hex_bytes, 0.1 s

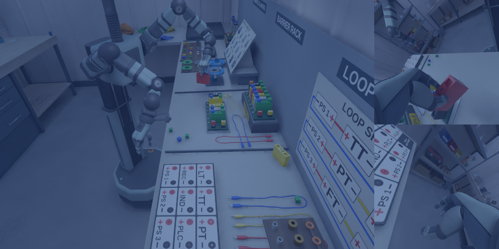R -226 650 729, 1 100 0, -62 1 -78, 33, tips 12 8 104, 13 71 106, 5 37 62, -8 34 55. L 59 606 1354, 0 100 1, 44 -1 90, 10, tips 13 -22 104, 13 -52 105, 5 -38 52, -9 -36 47. Base. Camera 796, -4 59 80, 100 7 0

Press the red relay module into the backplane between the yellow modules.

7FD8698038017FF87F94E8008008008008008008008008008008008007267248048037F574FFFF800800800800800800800800800800800800800800800
